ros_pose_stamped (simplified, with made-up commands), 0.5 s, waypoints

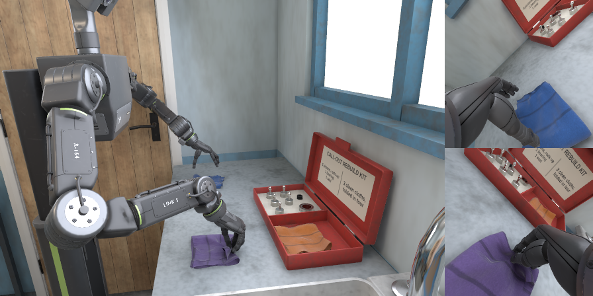R 416 -216 16, -10 -1 -100, 99 9 -10, 0, tips 13 34 105, 18 46 107, 1 44 107, -11 39 103, -23 39 92. L 368 277 82, 0 0 -100, -100 -1 0, 81, tips 12 11 103, 18 -89 104, 3 -89 105, -11 -90 102, -23 -87 86. Base. Camera 348 -926 514, 8 96 -28, 99 -9 -5
right_pose: {position: {x: 0.4159, y: -0.2156, z: 0.0163}, orientation: {x: -0.675, y: -0.737, z: 0.035, w: 0.034}}
right_gripper: {position: 0.0000}
right_thumb: {thumb_x: 0.0128, thumb_y: 0.0343, thumb_z: 0.1054}
right_index: {index_x: 0.0176, index_y: 0.0459, index_z: 0.1065}
right_middle: {middle_x: 0.0007, middle_y: 0.0436, middle_z: 0.1069}
right_ring: {ring_x: -0.0107, ring_y: 0.0388, ring_z: 0.1025}
right_little: {little_x: -0.0230, little_y: 0.0393, little_z: 0.0919}
left_pose: {position: {x: 0.3684, y: 0.2772, z: 0.0818}, orientation: {x: 0.710, y: -0.705, z: 0.002, w: 0.001}}
left_gripper: {position: 0.0806}
left_thumb: {thumb_x: 0.0125, thumb_y: 0.0105, thumb_z: 0.1028}
left_index: {index_x: 0.0176, index_y: -0.0893, index_z: 0.1041}
left_middle: {middle_x: 0.0032, middle_y: -0.0893, middle_z: 0.1052}
left_ring: {ring_x: -0.0106, ring_y: -0.0901, ring_z: 0.1021}
left_little: {little_x: -0.0233, little_y: -0.0870, little_z: 0.0862}
base: {forward: 0.0000, left: 0.0000, turn_left: 0.000}

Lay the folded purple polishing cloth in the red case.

right_pose: {position: {x: 0.4302, y: -0.2168, z: 0.0225}, orientation: {x: -0.679, y: -0.730, z: 0.059, w: 0.052}}
right_thumb: {thumb_x: 0.0164, thumb_y: 0.0645, thumb_z: 0.0904}
right_index: {index_x: 0.0160, index_y: 0.0257, index_z: 0.0974}
right_middle: {middle_x: 0.0036, middle_y: 0.0333, middle_z: 0.1016}
right_ring: {ring_x: -0.0106, ring_y: 0.0391, ring_z: 0.1023}
right_little: {little_x: -0.0231, little_y: 0.0400, little_z: 0.0919}
left_pose: {position: {x: 0.3688, y: 0.2769, z: 0.0818}, orientation: {x: 0.709, y: -0.705, z: 0.002, w: 0.001}}
left_thumb: {thumb_x: 0.0125, thumb_y: 0.0106, thumb_z: 0.1028}
left_index: {index_x: 0.0175, index_y: -0.0894, index_z: 0.1038}
left_middle: {middle_x: 0.0033, middle_y: -0.0895, middle_z: 0.1051}
left_ring: {ring_x: -0.0105, ring_y: -0.0899, ring_z: 0.1025}
left_little: {little_x: -0.0234, little_y: -0.0884, little_z: 0.0859}
base: {forward: 0.0001, left: -0.0001, turn_left: 0.000}
